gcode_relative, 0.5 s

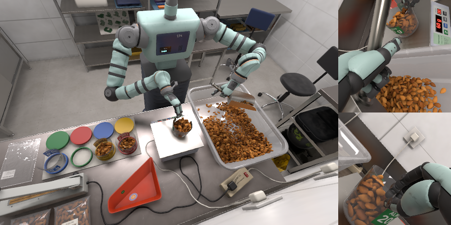R 450 -77 188, 49 9 -87, 86 15 50, 0, tips 13 39 103, 18 51 105, 3 52 105. L 430 169 238, -21 5 -98, -64 75 18, 0, tips 58 -77 68, 19 -38 48, 5 -37 45. Base. Camera 836 -293 838, -52 23 -82, 30 95 7

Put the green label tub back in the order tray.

T1 G91 G1 X14.8 Y-75.4 Z21.4 A0.1 B0.0 C-5.6 S0.0
T1 M100 (thumb) 0.4 4.1 -1.0
T1 M100 (index) -0.9 -3.7 -0.5
T1 M100 (middle) 0.7 -3.1 -0.7
